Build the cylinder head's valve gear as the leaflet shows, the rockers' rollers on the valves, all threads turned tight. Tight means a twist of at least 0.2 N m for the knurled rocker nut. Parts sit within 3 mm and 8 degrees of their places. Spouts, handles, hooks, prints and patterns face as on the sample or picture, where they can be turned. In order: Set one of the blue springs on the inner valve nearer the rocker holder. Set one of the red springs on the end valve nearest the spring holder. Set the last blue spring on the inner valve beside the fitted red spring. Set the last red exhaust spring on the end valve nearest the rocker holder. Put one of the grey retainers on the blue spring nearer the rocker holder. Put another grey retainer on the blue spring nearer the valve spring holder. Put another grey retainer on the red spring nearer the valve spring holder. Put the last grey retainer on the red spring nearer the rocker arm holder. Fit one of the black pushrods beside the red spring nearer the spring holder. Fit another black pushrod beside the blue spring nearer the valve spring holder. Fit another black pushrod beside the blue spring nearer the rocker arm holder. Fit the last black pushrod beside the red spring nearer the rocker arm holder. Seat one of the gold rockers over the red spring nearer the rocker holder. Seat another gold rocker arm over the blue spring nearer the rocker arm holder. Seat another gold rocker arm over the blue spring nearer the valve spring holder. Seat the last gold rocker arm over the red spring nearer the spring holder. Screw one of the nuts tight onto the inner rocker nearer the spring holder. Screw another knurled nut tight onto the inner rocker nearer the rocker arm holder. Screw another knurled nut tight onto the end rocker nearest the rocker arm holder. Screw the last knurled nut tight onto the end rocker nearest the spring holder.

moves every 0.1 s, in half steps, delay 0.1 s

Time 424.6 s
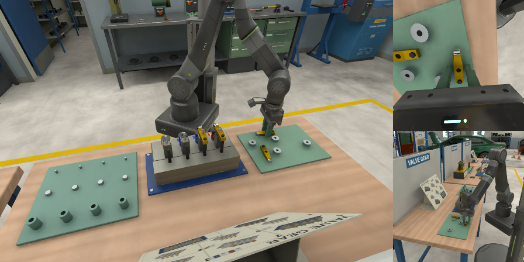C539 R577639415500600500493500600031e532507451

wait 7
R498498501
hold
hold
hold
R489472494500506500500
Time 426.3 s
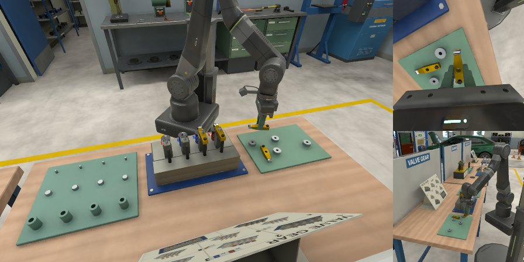C539 R564624408500600500515500599019e517501453

R399430450500548500500
R398430448500548500500
R398430448501548502500
R397430449499548503500
R396434447499548503500
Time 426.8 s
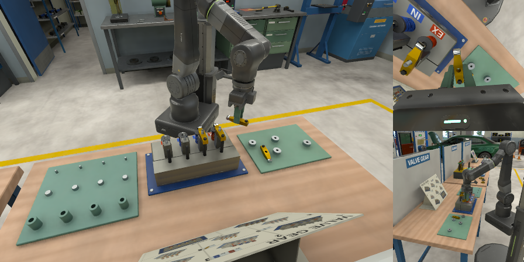C539 R537605395501600501555499583019e496496459

R393444446500550500500
R388466444500552500500
R384486442499554503500
R386498441499554503500
R394502444499550503500
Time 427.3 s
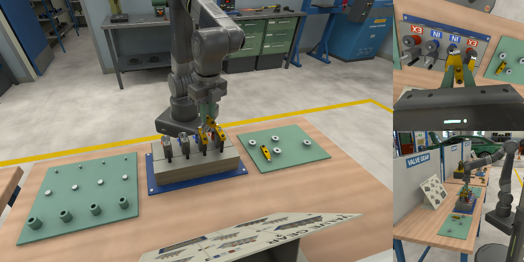C539 R508595381501600500587499549019e489496462

R416508458501538502500
R443514472501526502500
R472510487498514501500
R491504495
R498500501
